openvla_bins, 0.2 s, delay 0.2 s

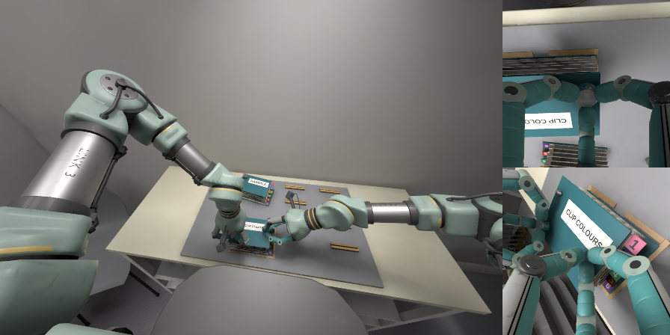R 57 216 572, -76 40 51, 63 63 44, 5, tips 0 -11 147, 9 5 147, -9 5 147. L -59 230 568, 0 75 67, -95 22 -24, 18, tips 0 17 132, 14 -8 132, -15 -8 132. Base. Camera 631, 0 -75 -67

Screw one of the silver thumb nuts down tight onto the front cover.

128 128 128 128 128 128 15 128 128 128 128 128 128 128 128 128 128 128 128 128 128 128 5 128 129 129 130 127 129 127 127 129 128 128 128
